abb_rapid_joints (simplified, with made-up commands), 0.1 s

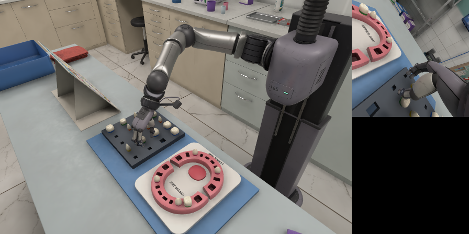R joints 107 60 67 98 -103 -48 34, 574 -213 84, 0 1 -100, 98 19 0, 38, tips 13 14 105, 20 64 105, 5 65 105, -8 34 55. Torso joints 757. Base. Camera 837 300 645, -47 -61 -64, -76 64 -5
MoveAbsJ [106.7,59.9,66.9,97.8,-102.7,-47.8,34.1], v10, fine, tool0;
g_MoveTo 37.9;
Set_thumb [12.7,14.2,104.8];
Set_index [20.2,64.4,105.2];
Set_middle [4.9,64.9,105.4];
Set_ring [-8.1,34.0,55.0];
Set_torso [757.2];
Set_base [0.0,0.0,0.0];

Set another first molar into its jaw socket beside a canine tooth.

MoveAbsJ [106.1,64.3,64.0,98.7,-109.6,-47.7,43.5], v300, fine, tool0;
g_MoveTo 38.2;
Set_thumb [12.9,13.2,104.8];
Set_index [20.2,64.5,105.2];
Set_middle [4.9,65.2,105.3];
Set_ring [-8.1,34.0,55.1];
Set_base [-0.2,-0.1,0.0];
